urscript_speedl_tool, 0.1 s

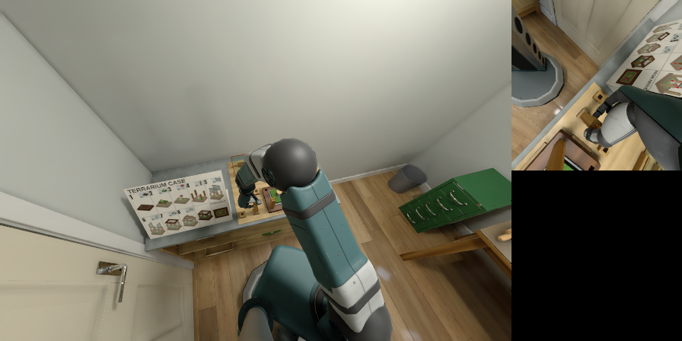R -3 792 333, 58 80 15, -78 60 -19, 11, tips 16 30 124, 16 68 125, 7 44 66. Base. Head 28 56. Camera 1756, 0 83 56, 100 0 0

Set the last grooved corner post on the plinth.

speedl(in_tool([0.001, 0.015, -0.029, 0.00, 0.00, 0.00]), a=5)
rq_move(255)
set_thumb([0.000, 0.000, 0.000])
set_index([0.000, 0.000, 0.000])
set_middle([0.000, 0.000, 0.000])
set_base([0.000, 0.000, 0.00])
set_head([0.00, 0.00])
